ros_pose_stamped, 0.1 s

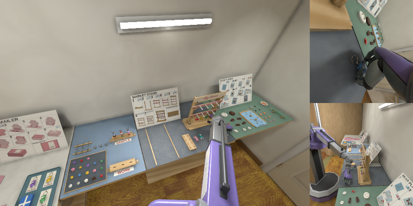R 641 -406 2, -32 -24 -92, 60 -80 0, 2, tips 18 31 104, 18 62 105, 7 34 82, -8 30 74, -17 31 65. Base. Camera 40 172 876, 75 2 -66, 2 -100 0
pose: {position: {x: 0.6413, y: -0.4057, z: 0.0018}, orientation: {x: 0.929, y: 0.308, z: -0.193, w: 0.065}}
gripper: {position: 0.0015}
thumb: {thumb_x: 0.0178, thumb_y: 0.0314, thumb_z: 0.1038}
index: {index_x: 0.0183, index_y: 0.0620, index_z: 0.1046}
middle: {middle_x: 0.0066, middle_y: 0.0339, middle_z: 0.0817}
ring: {ring_x: -0.0084, ring_y: 0.0301, ring_z: 0.0739}
little: {little_x: -0.0168, little_y: 0.0307, little_z: 0.0651}
base: {forward: 0.0000, left: 0.0000, turn_left: 0.000}

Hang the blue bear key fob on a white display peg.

pose: {position: {x: 0.6410, y: -0.4058, z: 0.0169}, orientation: {x: 0.929, y: 0.308, z: -0.193, w: 0.065}}
gripper: {position: 0.0003}
thumb: {thumb_x: 0.0179, thumb_y: 0.0332, thumb_z: 0.1034}
index: {index_x: 0.0193, index_y: 0.0581, index_z: 0.1033}
middle: {middle_x: 0.0066, middle_y: 0.0329, middle_z: 0.0777}
ring: {ring_x: -0.0084, ring_y: 0.0291, ring_z: 0.0699}
little: {little_x: -0.0162, little_y: 0.0300, little_z: 0.0624}
base: {forward: 0.0000, left: 0.0003, turn_left: 0.000}
